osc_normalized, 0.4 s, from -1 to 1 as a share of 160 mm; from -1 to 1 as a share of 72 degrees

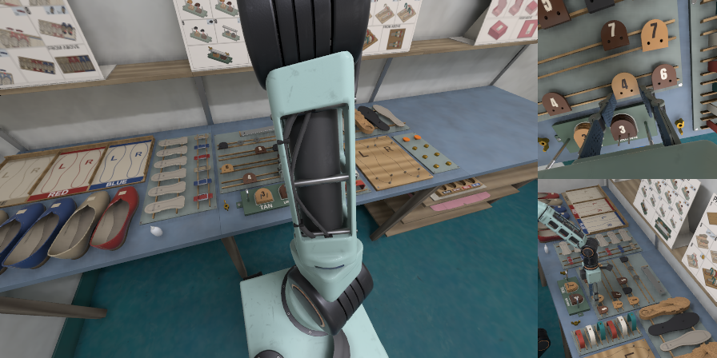R 438 -80 32, 0 0 -100, 1 -100 0, 53. Base. Camera -5 116 552, 62 -16 -77, -25 -97 0

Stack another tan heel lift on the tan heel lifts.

[-0.002, 0.007, 0.044, 0.000, 0.000, 0.000, 0.41, 0.000, 0.000, 0.000]
